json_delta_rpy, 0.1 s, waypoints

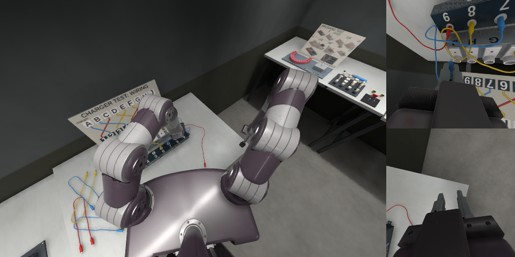R 367 -417 184, 39 -29 -88, -60 -80 0, 32. L 504 22 165, 67 1 -74, -6 100 -4, 11. Base. Camera 10 -12 908, 52 -8 -85, -15 -99 0

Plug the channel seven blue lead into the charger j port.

{"right": {"position": {"x": 0.3, "y": -0.9, "z": -0.5}, "rotation": {"roll": 0.1, "pitch": 0.0, "yaw": 0.0}}, "left": {"position": {"x": 11.7, "y": 9.2, "z": -12.0}, "rotation": {"roll": 2.7, "pitch": -2.4, "yaw": 0.5}, "grip": 0.00}, "base": {"forward": 0.0, "left": -0.1, "turn_left": 0.0}}
